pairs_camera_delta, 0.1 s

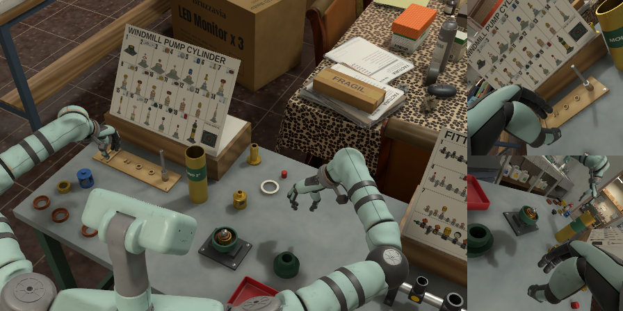R 191 139 1445, 2 72 69, -96 -17 20, 31, tips 13 18 105, 20 61 106, 5 61 106. L -351 -11 1521, 2 73 68, -38 64 -67, 24, tips 13 -21 104, 20 -58 105, 5 -58 105. Base. Camera 1214, -1 -72 -69

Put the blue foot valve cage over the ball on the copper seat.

R: position x=+0 y=+0 z=+0 grip=+1 thumb thumb_x=+0 thumb_y=+0 thumb_z=+0 | L: position x=-35 y=+6 z=+45 rotation rx=+0.4 ry=-4.0 rz=-3.8 grip=+1 thumb thumb_x=+0 thumb_y=+0 thumb_z=+0 index index_x=+0 index_y=+0 index_z=+0 middle middle_x=+0 middle_y=+0 middle_z=+0 | base forward=+0 left=+0 turn_left=+0.0
